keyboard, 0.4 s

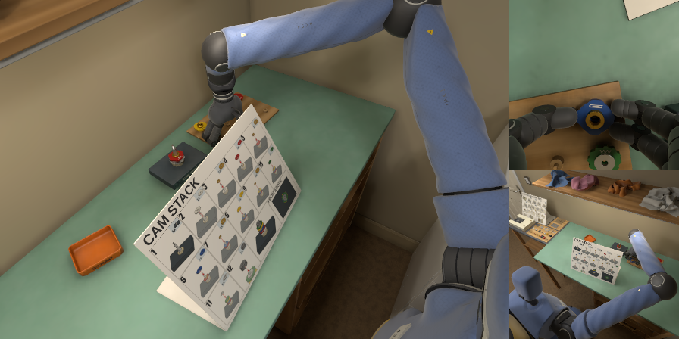R -107 724 759, 0 100 -1, -78 0 -63, 38, tips 0 -32 159, 15 29 160, -15 29 160. Base. Camera 738, -3 75 66, 100 3 0

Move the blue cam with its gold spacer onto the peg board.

> r4 z9 thumb 0 -5 1 index 0 4 0 middle 0 4 0
